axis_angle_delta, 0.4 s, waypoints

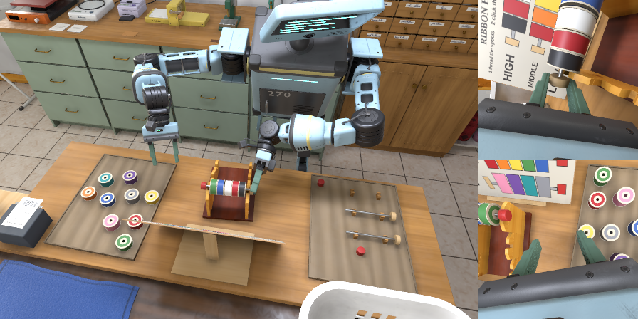R 529 -402 188, 48 16 -86, 33 -94 1, 62. L 565 -97 133, 87 -17 -46, -48 -6 -88, 30. Base. Camera 1201 -44 955, -68 -11 -73, -16 99 0

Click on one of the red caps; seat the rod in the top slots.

right position: 0.0 0.0 0.0
left position: -0.1 0.0 -1.0; rotation: -0.80 -0.59 -0.12 0.2; gripper: 0.0
base: 0.0 0.0 0.0
